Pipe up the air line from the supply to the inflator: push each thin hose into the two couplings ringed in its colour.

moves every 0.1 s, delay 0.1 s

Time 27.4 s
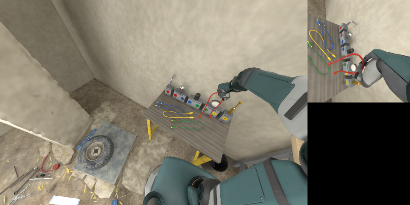C552 R602616346528595485499516599000t518547605i519557607m507545562e557531250

hold
hold
hold
hold
hold
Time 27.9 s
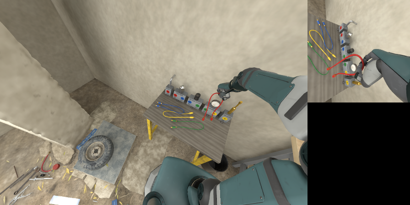C552 R602616346528595485499516599000t518547605i519557607m507545562e557531250

hold
hold
hold
hold
hold
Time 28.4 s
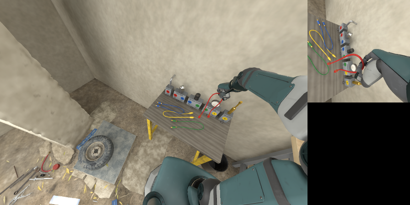C552 R602616346528595485499516599000t518547605i519557607m507545562e557531250

hold
hold
hold
hold
hold
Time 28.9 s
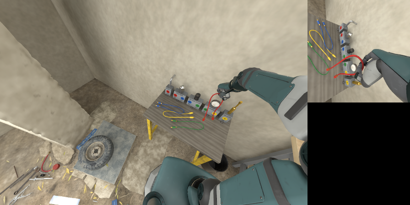C552 R602616346528595485499516599000t518547605i519557607m507545562e557531250

hold
hold
hold
hold
hold
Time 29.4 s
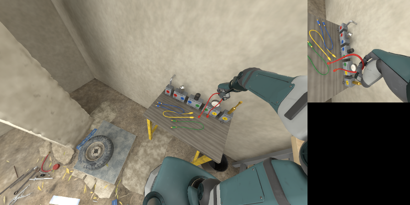C552 R602616346528595485499516599000t518547605i519557607m507545562e557531250

hold
hold
hold
hold
hold
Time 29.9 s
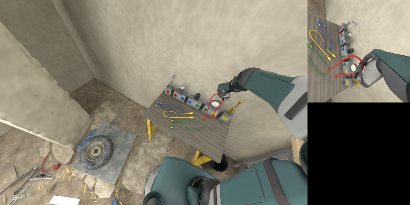C552 R602616346528595485499516599000t518547605i519557607m507545562e557531250

hold
hold
hold
hold
hold
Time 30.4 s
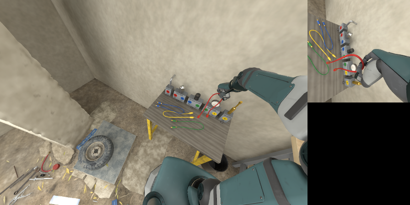C552 R602616346528595485499516599000t518547605i519557607m507545562e557531250

hold
hold
hold
hold
hold
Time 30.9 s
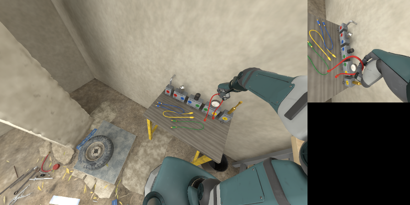C552 R602616346528595485499516599000t518547605i519557607m507545562e557531250

hold
hold
hold
hold
hold
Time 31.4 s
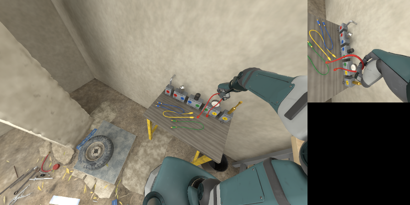C552 R602616346528595485499516599000t518547605i519557607m507545562e557531250

hold
hold
hold
hold
hold
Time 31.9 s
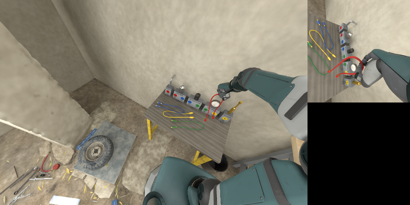C552 R602616346528595485499516599000t518547605i519557607m507545562e557531250

hold
hold
hold
hold
hold
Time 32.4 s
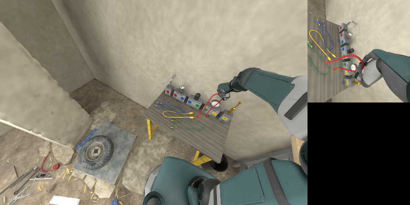C552 R602616346528595485499516599000t518547605i519557607m507545562e557531250

hold
hold
hold
R491502511500495499500
R481503522499489497500
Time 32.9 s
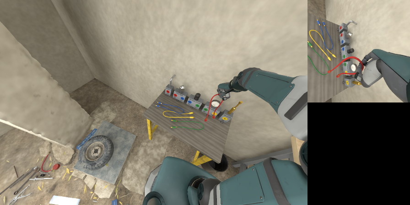C552 R601617347528595485497516599000t518547605i519557607m507545562e558531251

R472505532498485496500
R466507537498482496500
R463507540499481495500
R462507541499481495500
R462507541499482495500
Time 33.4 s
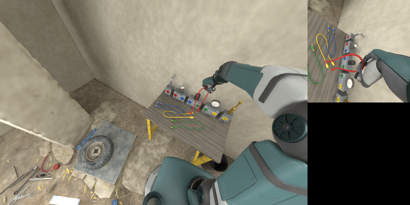C552 R585620367539592493467521592000t518547605i519557607m507545562e558534264

R462507541500483495500
R462507540500483495500
R462507540500483495500
R462507540500484495500
R462507540500484495500
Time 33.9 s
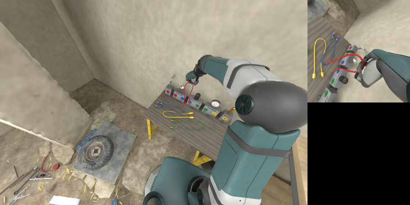C552 R567623389548588505443526578000t518547605i519557607m507545562e555542281

R462507539500485495500
R463507540501485495500
R463507540501485495500
R463507539501486495500
R463508539501486495500
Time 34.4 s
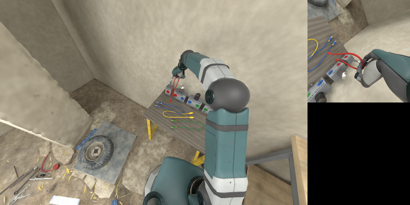C552 R549627410552583519427533560000t518547605i519557607m507545562e549557299

R467510536501487495500
R484518519501491496500
R502526500502495497500
R518528484502499498500
R525526475502502500500
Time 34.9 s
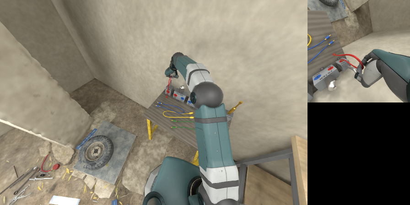C552 R544638417554579527421537549000t518547605i519557607m507545562e546564306

R527524472502505500500
R529522470502505500500
R530520470502505500500
R531520470503505500500
R530522471503506500500
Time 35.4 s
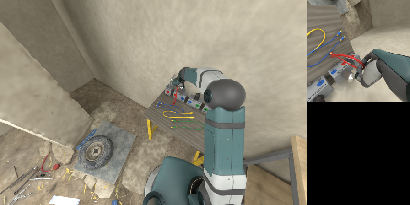C552 R559649402556578526426534557000t518547605i519557607m507545562e552554297

R530524471503506500500
R529527473503505500500
R527530475503505500500
R526532476503505500500
R525534477503505499500
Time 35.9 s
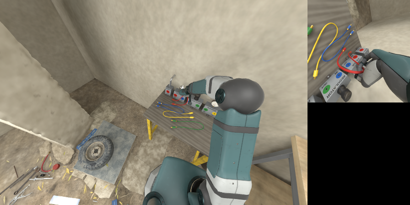C552 R573664387559577525432530567000t518547605i519557607m507545562e557552294

R524535478503505499500
R521537480503504499500
R519540482503504499500
R517541484504504499500
R515541486504504499500
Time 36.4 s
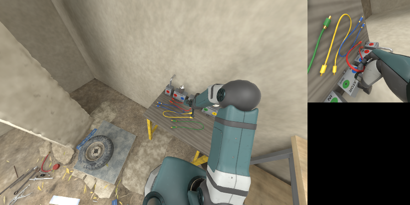C552 R584684377562574526438527573000t518547605i519557607m507545562e563559300

R513541487504503499500
R511538489504502499500
R508534492504502499500
R506528494
R504522495502501500500
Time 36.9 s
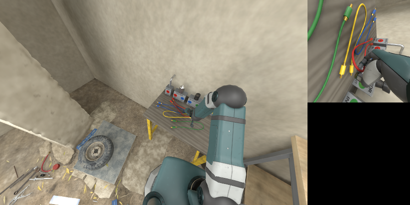C552 R589703372564572528441523578000t518547605i519557607m507545562e568573309

R502512498
R500504499501500500500
R500499500
hold
hold
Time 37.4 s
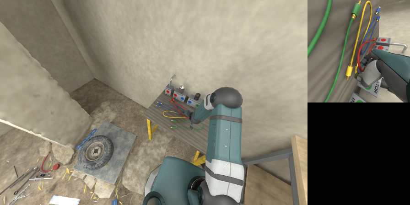C552 R590706371564571528442522578000t518547605i519557607m507545562e569575311

hold
Rt500503498i500497498m500500501
Rt499491502i499505500m500499505
Rt499480501i498514501m500497508
Rt499474503i498516501m500499507
Rt499482500m499500506
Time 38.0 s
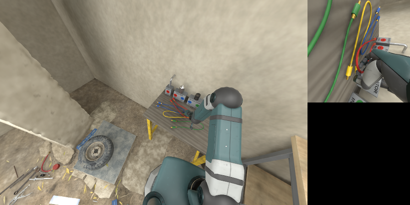C552 R590706371564571528442522578010t517530607i517569608m507543569e569575311

Rt500489500m499501505
hold
Rm500500502
Rt500499500
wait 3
R500496501500502502500
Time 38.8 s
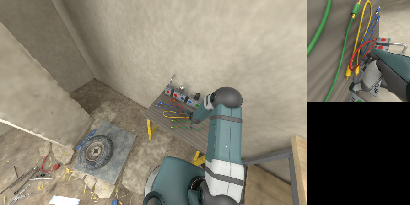C552 R590706371564571528442522578024t517520607i516574608m506543575e569575311

R499489501501506506500
R497481503502511511500
R495476506502516517500
R490477511503521522500
R485484516503524525500
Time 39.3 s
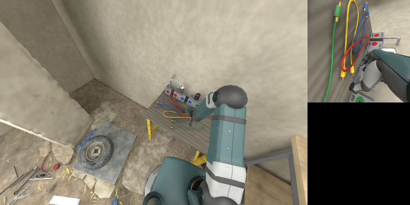C552 R588698373554582519455509589024t517520606i516574608m506543575e567568306

R481491519503525527500
R479494521503526527500
R479495521503527527500
R478495521502527527500
R478495521502527527500
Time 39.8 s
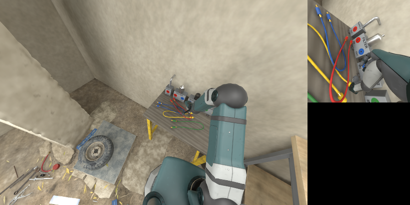C552 R576694383515599508501492600024t517520606i516574608m506543575e564568307

R478495521502527527500
R480496519502525524500
R483497516501521520500
R488498510501514513500
R494498505501506506500
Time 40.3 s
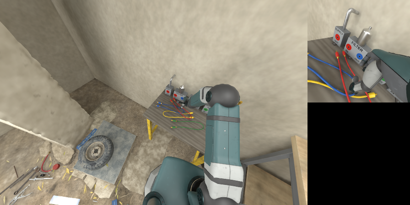C552 R565692393477596512545499589024t517520606i516574608m506543575e561570309

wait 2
R500500500500500500500
Rt500499501i500501502
Rt501495508i499507510
Rt501485516i498519516
Rt500475515i499525513
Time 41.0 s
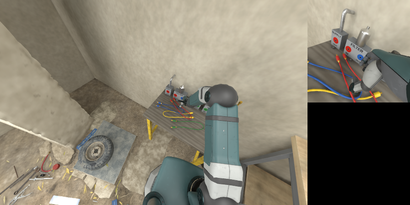C552 R564692394474596514547500588034t518514615i515584619m506543575e561570309

Rt499475509i500519506
Ri501512500
Rt498492499
hold
hold
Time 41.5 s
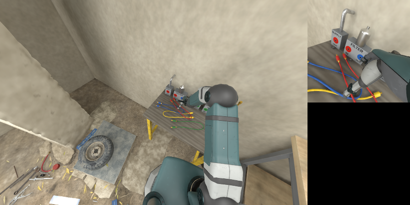C552 R564692394474596514547500588070t515488623i515604624m506543575e561570309

hold
hold
R498505505504505504500t500510501i500493501
R495510511509510509500t500516501i500487501
R491514517513514514500t500515501i500488501
R490515520515516517500t500512500i500493499
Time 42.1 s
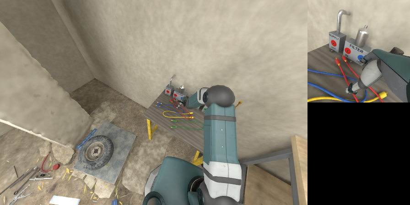C552 R562695398466590528558497581050t515502624i515591626m506543575e560575312

R489516521516516519500t500513500i500492499
R489517521516515520500t500514500i500491499
R490520519514511517500t500512500i500489500
R493522515510507512500t500510500i500488500
R496515509506504506500t500508500i500488500
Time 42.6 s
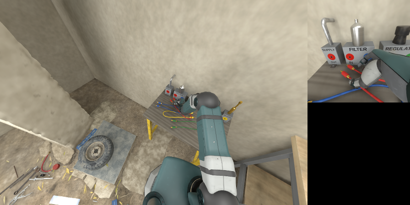C552 R556704410451567557576500566026t515519624i515577625m506543575e558593319

R499505503502501502500t500508500i500489500
Rt500501499i500497499m500500499
R501499499500500500500t500502500i500496500m500501500
Rt500502500i500497500m500500499
R500500500t501507499i501492499m500500498
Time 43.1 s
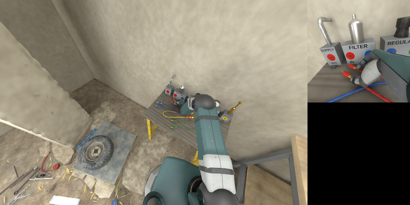C552 R556705410451564558576500565015t515525624i516568625m506544574e558595320

Rt500502500i499498500m500500501
R497502503t500503499i500496499m500500501
R492506509500499500500t499499501i499502501
R488510513500498500500
R488511514500498500500
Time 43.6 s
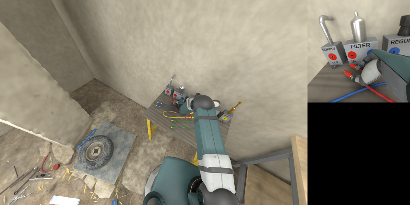C552 R553707414450564558575500566011t515528624i515565626m506543574e557599321

R490511512500498500500t500499500i500501500
R492510508
R495508505500499500500
R497506502
R499505501
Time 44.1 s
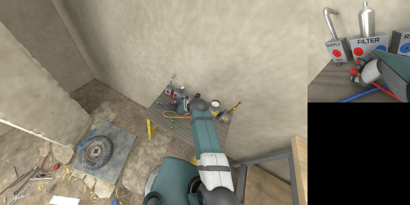C552 R549711418448564557574499567011t517528624i516565625m506543574e555604322

Rt498499500
Ri499502500
Rt498500500i499501500
Rt498504500i499497500
hold
Rt499505500i500496500
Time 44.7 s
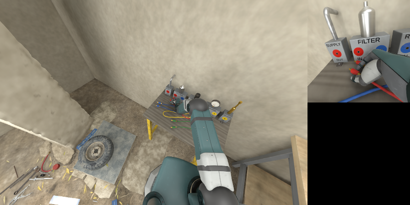C552 R549710418448564557574499567010t517529624i515564625m506543574e555604322

Rt498505500i500495500
Rt498505500
Rt498500500
Rt499509497i501491497m500500499
Rt500517494i503483494m500500497
